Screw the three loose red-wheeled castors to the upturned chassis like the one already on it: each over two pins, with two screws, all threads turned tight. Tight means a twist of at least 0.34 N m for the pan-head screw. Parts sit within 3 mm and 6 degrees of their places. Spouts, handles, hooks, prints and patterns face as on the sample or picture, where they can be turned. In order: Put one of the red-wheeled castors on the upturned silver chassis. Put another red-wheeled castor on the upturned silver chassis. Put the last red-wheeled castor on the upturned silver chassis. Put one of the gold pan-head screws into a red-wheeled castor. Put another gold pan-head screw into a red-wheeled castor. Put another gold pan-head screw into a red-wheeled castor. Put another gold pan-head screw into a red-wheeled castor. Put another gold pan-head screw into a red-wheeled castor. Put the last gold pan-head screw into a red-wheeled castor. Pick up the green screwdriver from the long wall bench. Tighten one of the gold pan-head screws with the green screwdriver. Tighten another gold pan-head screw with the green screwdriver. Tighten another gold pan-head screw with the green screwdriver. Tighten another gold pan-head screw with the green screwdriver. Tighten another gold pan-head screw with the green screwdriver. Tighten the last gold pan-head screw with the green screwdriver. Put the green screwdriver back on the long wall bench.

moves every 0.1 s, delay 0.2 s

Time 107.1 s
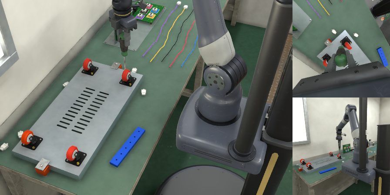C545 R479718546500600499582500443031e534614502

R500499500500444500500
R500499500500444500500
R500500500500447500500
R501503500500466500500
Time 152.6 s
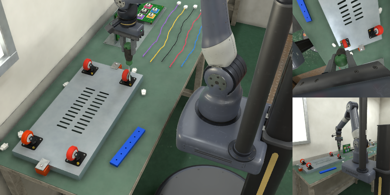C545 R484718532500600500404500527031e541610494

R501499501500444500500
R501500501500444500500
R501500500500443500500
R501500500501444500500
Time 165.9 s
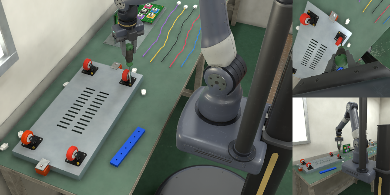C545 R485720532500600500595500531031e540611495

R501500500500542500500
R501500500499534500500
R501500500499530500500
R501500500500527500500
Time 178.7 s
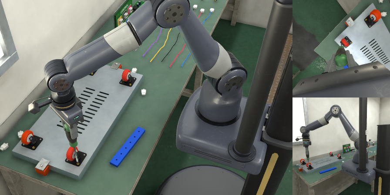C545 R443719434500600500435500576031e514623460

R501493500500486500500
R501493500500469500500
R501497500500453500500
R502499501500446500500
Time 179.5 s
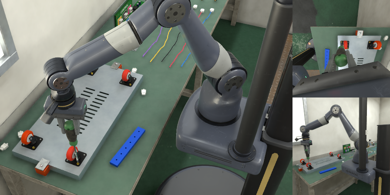C545 R443718434500600500400500499031e514623460

R502499501500443500500
R501499501500443500500
R501499502500444500500
R501499502500444500500
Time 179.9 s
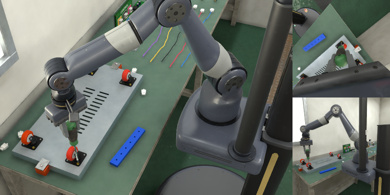C545 R444718434500600500435500424031e515623460

R501499502500443500500
R501499501500444500500
R501499501500443500500
R500499501500443500500
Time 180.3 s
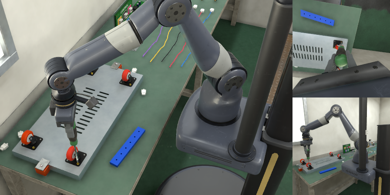C545 R444718434500600500515500401031e515623460

R500499501500444500500
R500499501500444500500
R501499501500443500500
R501499501500444500500
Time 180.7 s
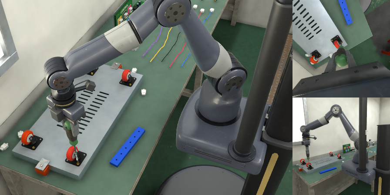C545 R443718434500600500590500456031e514623460

R500499501500444500500
R500499501500444500500
R500500500500447500500
R501503500500467501500
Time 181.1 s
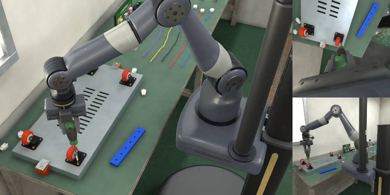C545 R443718434501600500593499538031e514623460

R501505500500492501500
R501503501499522500500
R502501502500546500500
R502500501500555500500
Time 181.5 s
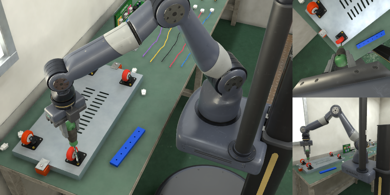C545 R443719434500600500572500570031e514623460

R502500501500557500500
R502500501500557500500
R502500501500558500500
R502500501500558499500
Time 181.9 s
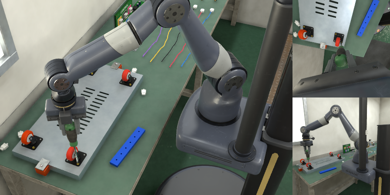C545 R443719434500600500600500501031e514623460

R502500500500557499500
R502500500500557500500
R502500500500557500500
R501500500500558500500
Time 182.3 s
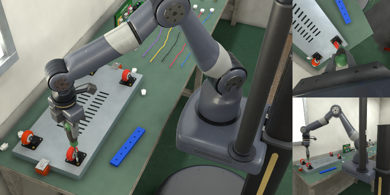C545 R443719434500600500565500424031e514623460

R501500500500557499500
R501500500500557500500
R501500500500557500500
R501500500500559500500
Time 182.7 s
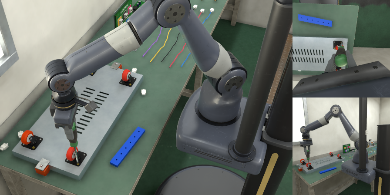C545 R443719434500600500474500404031e514623460

R501500501500558500500
R501500501500558500500
R500500501500558500500
R500500501500558500500
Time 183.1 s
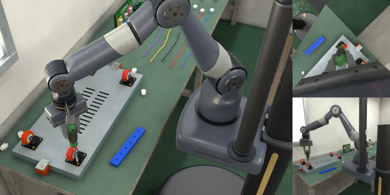C545 R443719434500600500409500459031e514623460

R500500501500558500500
R501500501500558500500
R501500501500553500500
R501500501500533500500
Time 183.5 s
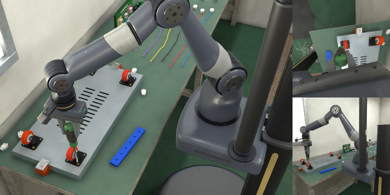C545 R443720434500600500410500543031e514623460

R501500501500512499500
hold
hold
R501497500500495500500
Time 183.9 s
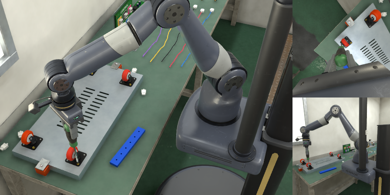C545 R443720434500600500434500576031e513623460

R501494500500487500500
R502494500500469500500
R502496500500453500500
R502498501500445500500
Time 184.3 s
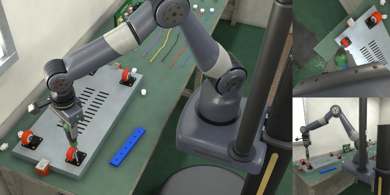C545 R443719434500600500428500569031e514623460

R501499501500443500500
R501499501500444500500
R502499501500443500500
R502499501500443500500
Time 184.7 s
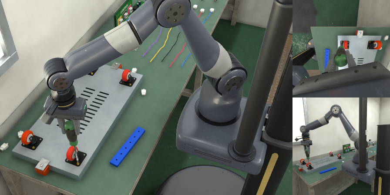C545 R443718434500600500400500499031e514623460

R502499501499445500500
R501499501500444500500
R501499502500443500500
R501499502500444500500
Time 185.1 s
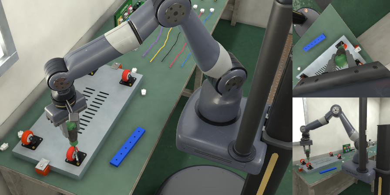C545 R444718434500600500444500417031e514623460

R501499502500444500500
R501499501500444500500
R501499501500443500500
R501499501500443500500
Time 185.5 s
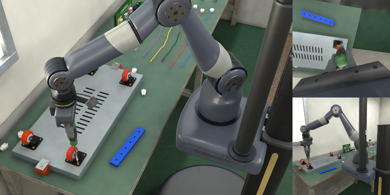C545 R444718434500600500515500401031e514623460

R500499501500444500500
R500499501500444500500
R500499501500443500500
R500499501500444500500
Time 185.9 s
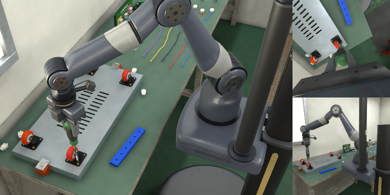C545 R443718434501600500590500456031e514623460

R500499501500444500500
R501499501500444500500
R501500500499448500500
R501503500499468501500
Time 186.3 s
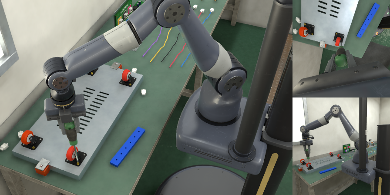C545 R443718434501600500596499529031e514623460

R500505501500493501500
R501504501500522500500
R502501501500545500500
R502500501500555500500
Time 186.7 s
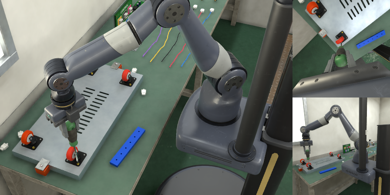C545 R443720434500600500575500566031e513623460

R502500501500558500500
R502500501500557500500
R502500501500558500500
R502500501500558500500
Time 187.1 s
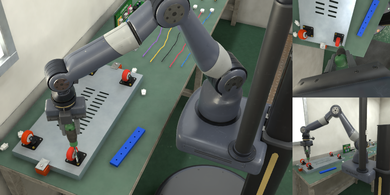C545 R443720434500600500599500490031e514623460

R502500500500558500500
R502500500500557500500
R501500500500558499500
R501500500500557499500
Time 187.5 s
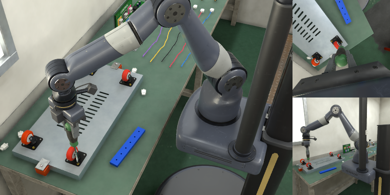C545 R443720434500600500565500424031e514623460

R502500500500557500500
R502500500500558500500
R501500500500558500500
R500500500500558499500
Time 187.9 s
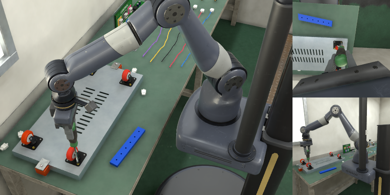C545 R444720434500600500473500404031e514623460

R501500500500557500500
R501500501500557500500
R501500501500558500500
R500500501500557500500
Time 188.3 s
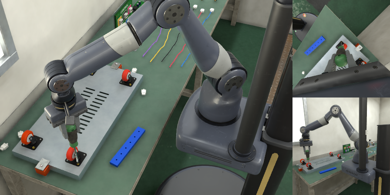C545 R443720434500600500409500459031e514623460

R500500501500558500500
R500500501500557500500
R501500501500553500500
R501500501500533500500
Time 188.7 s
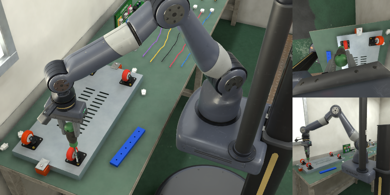C545 R443720434500600500406500534031e514623460

R501500501500511500500
hold
hold
R501497501500495500500
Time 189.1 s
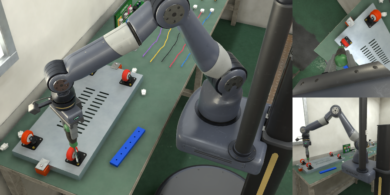C545 R443720434500600500434500575031e513623460

R501494500500487500500
R501494500500469500500
R501496500500453500500
R502498501500446500500
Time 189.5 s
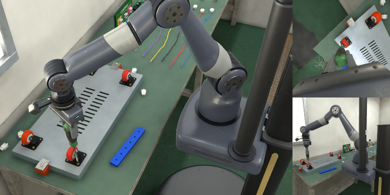C545 R443719434500600500428500569031e514623460

R502499501500444500500
R502499501500444500500
R502499501500444500500
R502499501500443500500
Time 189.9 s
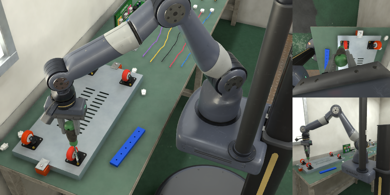C545 R443718434500600500401500489031e514623460

R501499501500444500500
R501499501500443500500
R501499502500444500500
R502499502500443500500
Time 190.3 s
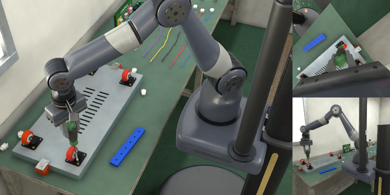C545 R444718434500600500435500424031e514623460

R501499501500443500500
R501499501500444500500
R501499501500443500500
R501499502500444500500
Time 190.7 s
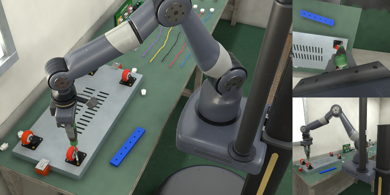C545 R444718434500600500525500403031e515623460

R500499502500443500500
R500499501500443500500
R500500501500444500500
R500499500500443500500
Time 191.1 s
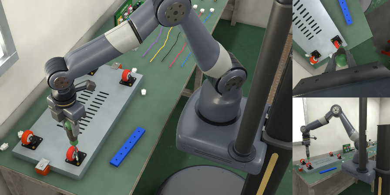C545 R443718435500600500590500455031e514623460

R500499500500444500500
R500499500500444500500
R500500501500447500500
R501502501500468501500
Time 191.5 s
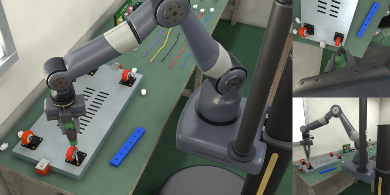C545 R443718434501600500596499528031e514623460

R501505501500493501500
R502504501500522500500
R502502501500546500500
R502500501500555500500
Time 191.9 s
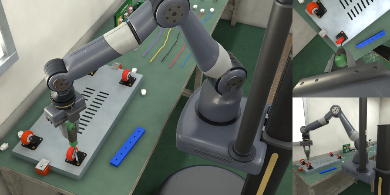C545 R443719434500600500572500570031e514623460

R502501501500558500500
R502501501500558500500
R502501501500557500500
R502501501500558500500
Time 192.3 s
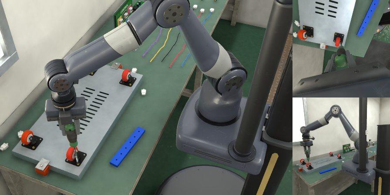C545 R443720434500600500600500500031e514623460

R502501501500558500500
R502501500500558500500
R502501500500559500500
R502501500500558500500
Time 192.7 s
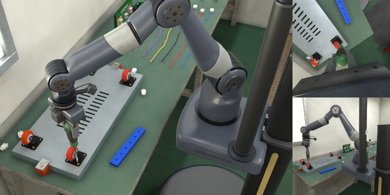C545 R443720434500600500556500417031e514623460

R501500501499558500500
R501501501499557500500
R501501500500558500500
R501501500500557500500
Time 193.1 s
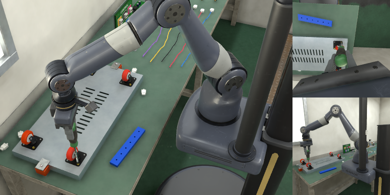C545 R444720434500600500472500404031e514623460

R501500500500557500500
R501501500500557500500
R500501500500558500500
R500501501500558500500
